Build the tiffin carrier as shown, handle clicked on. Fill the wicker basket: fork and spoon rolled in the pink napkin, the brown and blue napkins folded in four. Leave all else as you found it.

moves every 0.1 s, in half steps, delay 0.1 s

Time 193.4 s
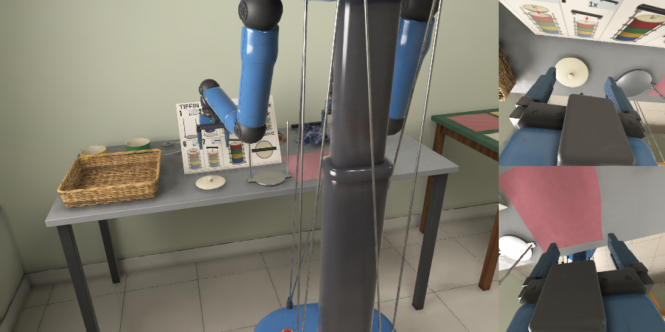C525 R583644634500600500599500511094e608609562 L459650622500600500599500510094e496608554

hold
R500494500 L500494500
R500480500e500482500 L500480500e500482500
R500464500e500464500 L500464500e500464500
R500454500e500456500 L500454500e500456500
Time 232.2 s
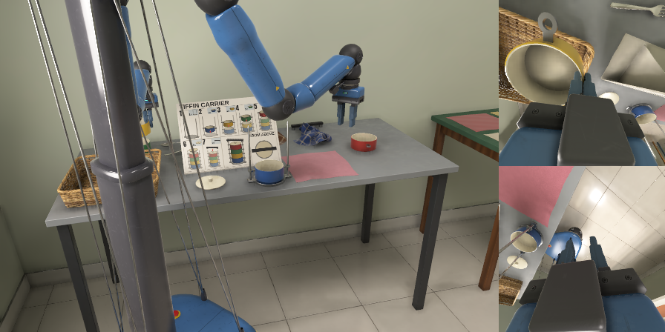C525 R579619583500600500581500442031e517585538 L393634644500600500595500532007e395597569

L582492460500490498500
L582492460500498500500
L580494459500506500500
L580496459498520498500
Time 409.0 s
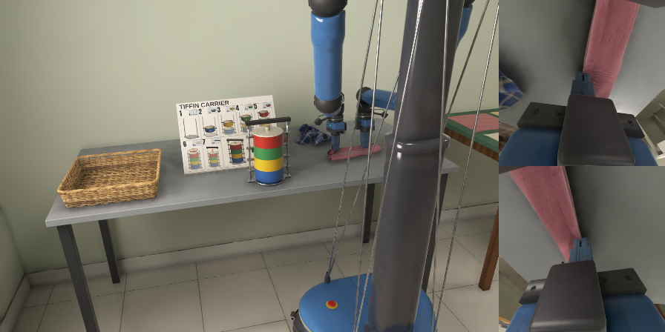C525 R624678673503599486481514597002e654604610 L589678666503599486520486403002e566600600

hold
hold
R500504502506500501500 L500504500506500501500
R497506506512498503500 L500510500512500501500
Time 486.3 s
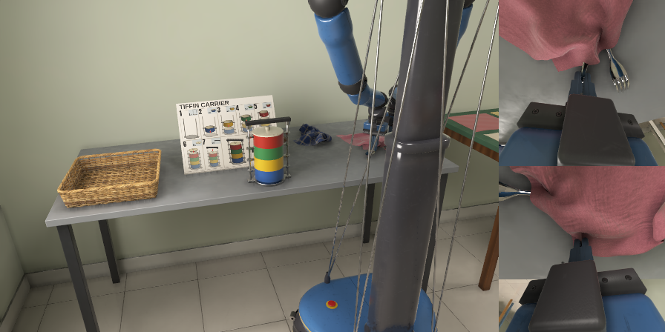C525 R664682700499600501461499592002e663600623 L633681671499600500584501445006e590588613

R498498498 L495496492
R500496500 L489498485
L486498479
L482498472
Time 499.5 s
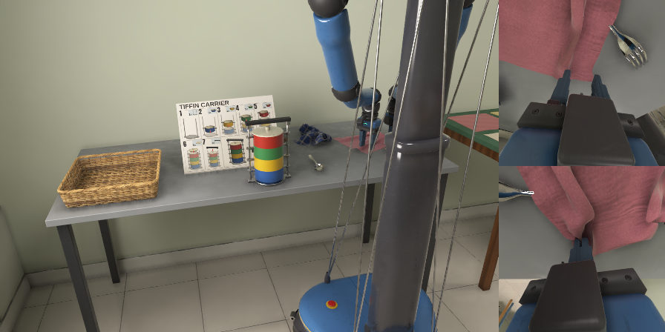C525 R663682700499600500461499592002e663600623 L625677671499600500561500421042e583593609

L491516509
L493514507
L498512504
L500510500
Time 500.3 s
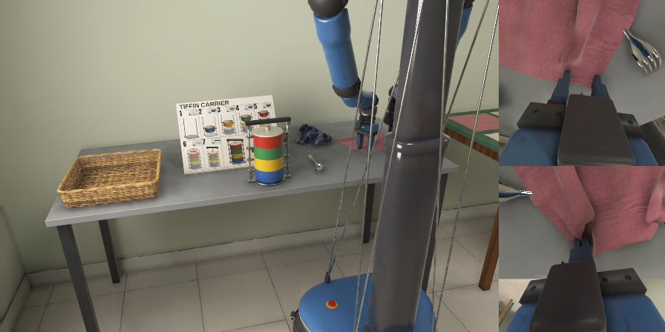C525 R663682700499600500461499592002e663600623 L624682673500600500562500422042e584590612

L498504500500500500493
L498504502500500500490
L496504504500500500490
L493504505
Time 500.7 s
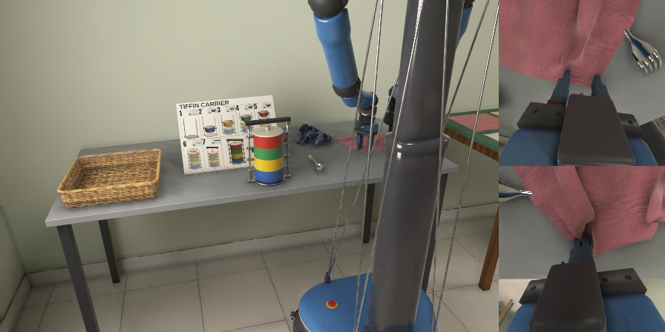C525 R663682700499600500461499592002e663600623 L624682674500600500562500422042e584590613

L493504505500500500490
L493504505500500500490
L493504505500500500490
L493504505500500500490
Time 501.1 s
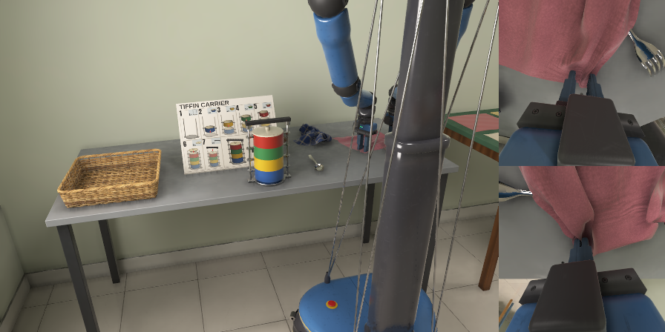C525 R663682700499600500461499592002e663600623 L622682675500600500562500422023e584590614

L493504505500500500490
L493504505500500502490
L494504503500500502490
L494504503500500500494
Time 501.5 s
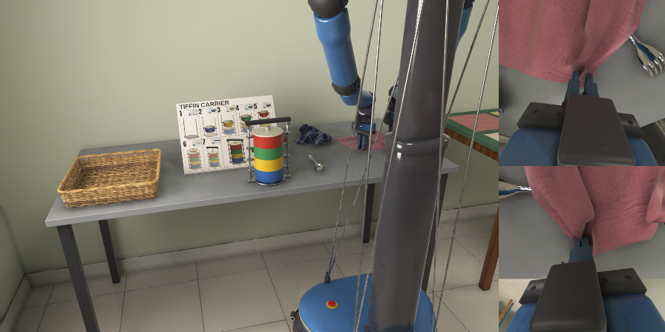C525 R663682700499600500461499592002e663600623 L622682677500600500562500422012e584589615

L496504502500500500494
hold
hold
hold
R500492502 L498490500
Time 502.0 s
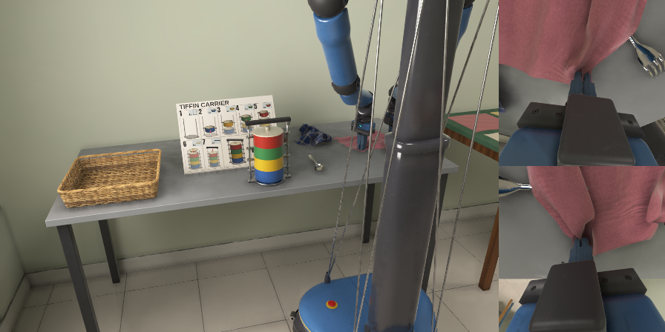C525 R663681699499600500461499592002e663600623 L621682677500600500562500422006e584589615

R500480502 L496472500500502500490
R500466500 L492458505500508500500
R500458498 L485452511500516500500
R498458498500506500500 L483458513500522500500
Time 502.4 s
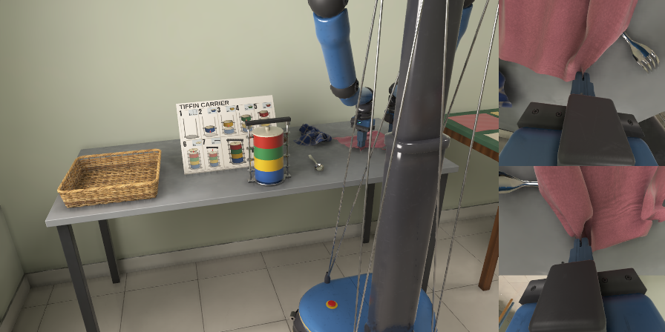C525 R663678700499600500461499592002e663601622 L620676678500600500560500420002e582591612

R498464498500512500500 L483466515500528500500
R498466498498516500500 L482468517500532500500
R498466498498516500500 L482468519500532500500
R498464498500516500500 L480470518500530500500
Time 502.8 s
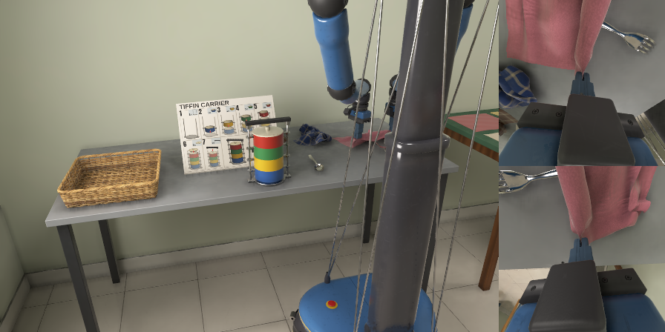C525 R663669699499600500468500595002e662601620 L617668681500600500543500410002e580592612

R498466498500516500500 L480470516500530502500
R500474498500512500500 L485476511500524502500
R500482500500508498500 L489484507500514500500
R502492500 L494494503500506500500
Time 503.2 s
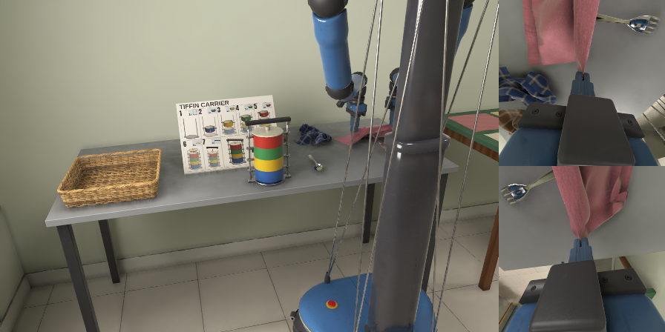C525 R662662699499600500479500598002e662602619 L613662684500600500522500403002e578592613

hold
R504500500500500500500
hold
L496500498
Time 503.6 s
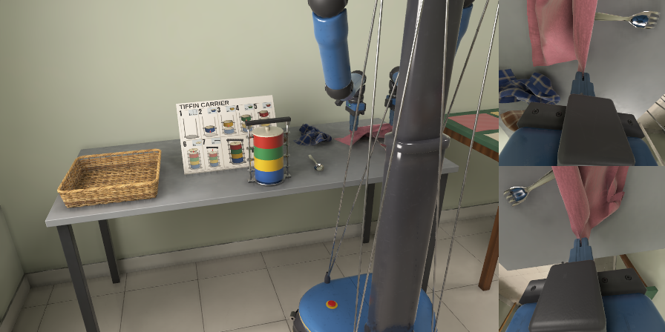C525 R662661699500600500480500598002e662602619 L613661685500600500519500402002e578592613

R504500502
R501500506 L496500504
R499500512 L493500511
R498498520 L490500519
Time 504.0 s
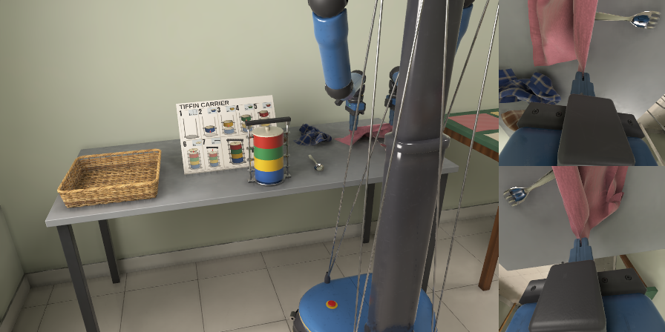C525 R662661699499600500480500598002e662602619 L612661686500600500519500402002e578592614

R496498524 L490500527
R494498528 L487500531
R494498528 L485500533
R494498528 L487498533
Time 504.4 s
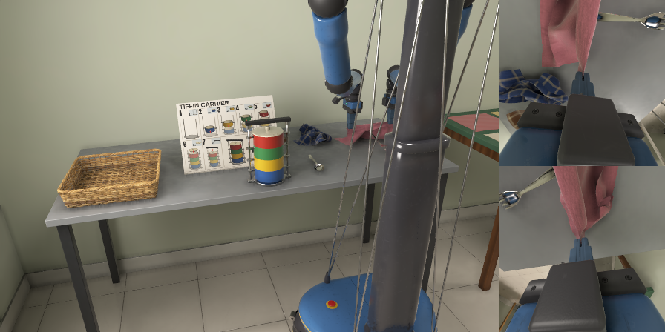C525 R660661704499600500480500598002e662600624 L611660691500600500519500402002e579588619

R494498528 L487498531
R494498526 L487500529
R496498526 L487500529
R496498524 L490498525
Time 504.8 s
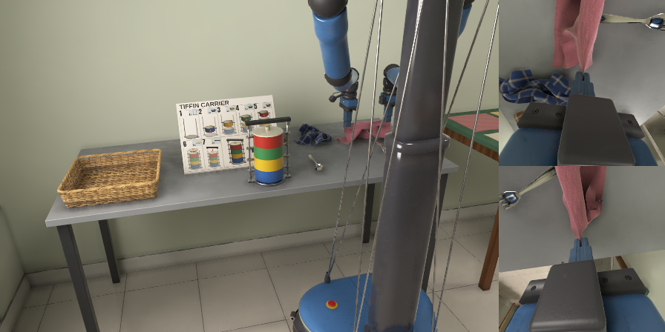C525 R658660710499600500480500598002e661598630 L608660699500600500519500402002e579583626

R496498520 L490498521
L493500513
R502498504
hold
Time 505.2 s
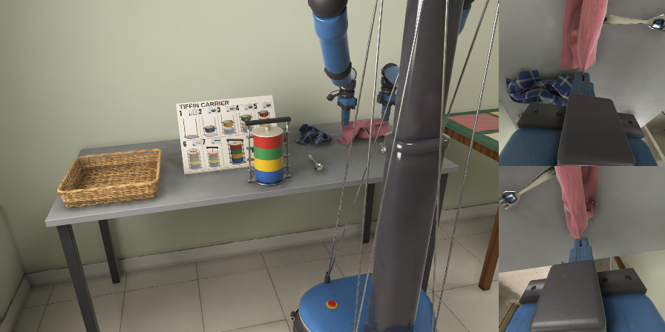C525 R657660713499600500480500598002e661596633 L607660703500600500519500402002e580578631

hold
hold
R505508494 L499508492
R507518489 L499516486
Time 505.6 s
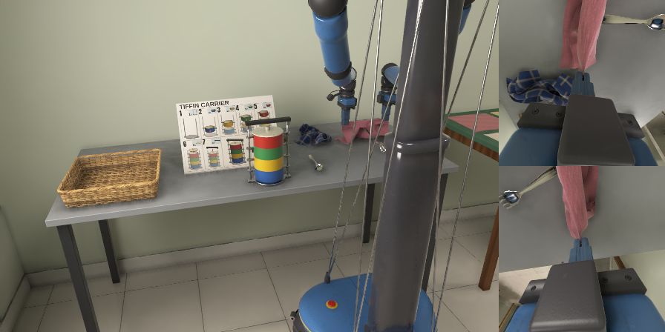C525 R657660713499600500480500598002e661596633 L607660703500600500519500402002e580578631

R508528479 L502528478
R508538473 L505540470
R511546467 L505546464
R511548465 L505548462
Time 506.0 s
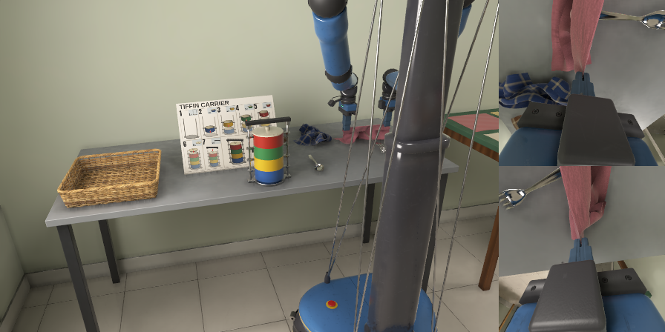C525 R658666709499600500480500598002e661598630 L608665699500600500519500402002e580580628

R511548463 L505548460
R511544465 L503546462
R509538467 L503542464
R509532471 L503534468
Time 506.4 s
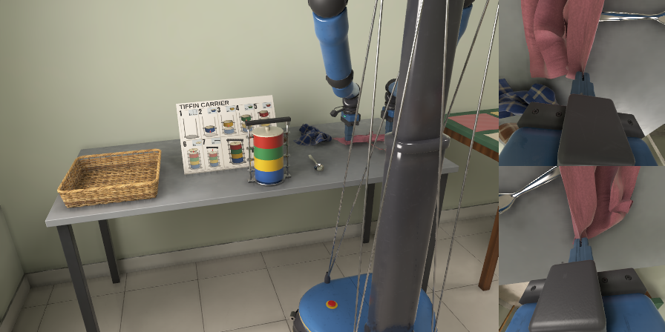C525 R660677700499600500480500598002e662600623 L609676690500600500519500402002e580584624

R508524479 L502526476
R505518484 L502518482
R505510492
hold
